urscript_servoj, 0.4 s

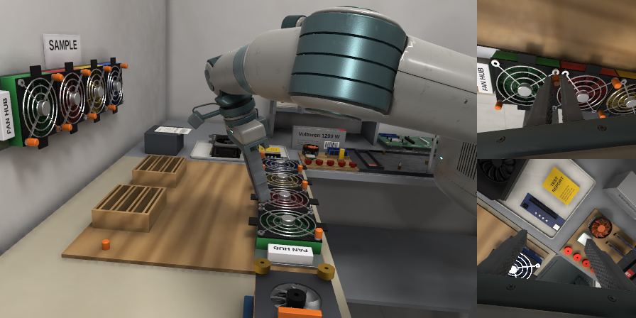R joints 123 76 -104 115 -75 103 -80, 463 -460 175, 0 0 -100, -86 -50 0, 100. L joints 103 23 -102 95 -59 82 -93, 535 45 82, -32 -12 -94, 35 -94 0, 13. Torso joints 547. Base. Camera 555 777 385, 4 -95 -30, -100 -7 6
servoj([2.1547, 1.3178, -1.8172, 2.0131, -1.3088, 1.7938, -1.3929]) # right
rq_move(56) # right
servoj([1.7981, 0.4056, -1.7850, 1.6598, -1.0259, 1.4384, -1.6175]) # left
rq_move(230) # left
set_torso([0.547])
set_base([0.000, 0.000, 0.0000])

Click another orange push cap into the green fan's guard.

servoj([1.7817, 0.4078, -1.7913, 1.6654, -1.0413, 1.4250, -1.6176]) # left
rq_move(255) # left
set_base([0.000, 0.000, -0.0003])
